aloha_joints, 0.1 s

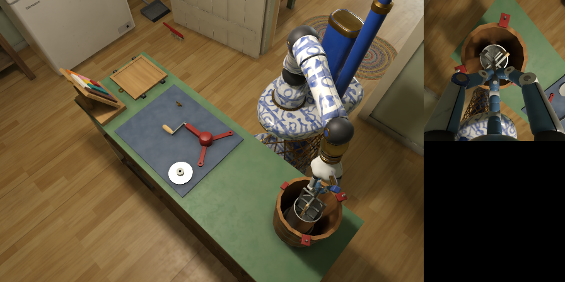R joints -27 22 42 83 -18 64 132, 351 449 383, 16 24 -96, 47 -87 -14, 4, tips 0 -10 145, 10 6 145, -8 5 145. Torso joints 577. Base. Camera 794 578 1333, -23 -43 -87, -84 54 -4
[-0.463, 0.377, 0.726, 1.446, -0.314, 1.122, 2.308, 0.03, 0.000, -0.010, 0.145, 0.010, 0.006, 0.145, -0.008, 0.005, 0.145, 0.577, 0.000, 0.000, 0.000]

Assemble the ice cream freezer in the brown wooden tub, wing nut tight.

[-0.520, 0.464, 0.706, 1.342, -0.347, 1.217, 2.319, 0.00, 0.000, 0.005, 0.137, -0.006, -0.004, 0.134, 0.007, -0.005, 0.135, 0.577, 0.000, 0.000, 0.000]
